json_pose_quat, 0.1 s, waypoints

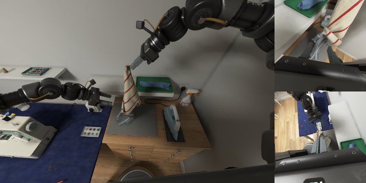R 510 -21 1430, 10 66 -74, 99 -15 0, 2. L 526 138 1189, 16 -78 -60, -98 -21 1, 50. Base. Head -5 45. Camera 131 -6 1646, 70 -6 -71, -9 -100 0
{"right": {"position": [0.510, -0.021, 1.430], "rotation": [0.233, -0.707, -0.610, -0.273], "gripper": 0.002}, "left": {"position": [0.526, 0.138, 1.189], "rotation": [0.284, 0.697, -0.560, 0.345], "gripper": 0.050}, "base": [0.000, 0.000, 0.000], "head": [-0.087, 0.787]}

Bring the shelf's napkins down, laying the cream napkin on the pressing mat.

{"right": {"position": [0.510, -0.021, 1.429], "rotation": [0.234, -0.707, -0.609, -0.274], "gripper": 0.003}, "left": {"position": [0.533, 0.166, 1.197], "rotation": [0.346, 0.606, -0.638, 0.324], "gripper": 0.056}, "head": [-0.080, 0.787]}
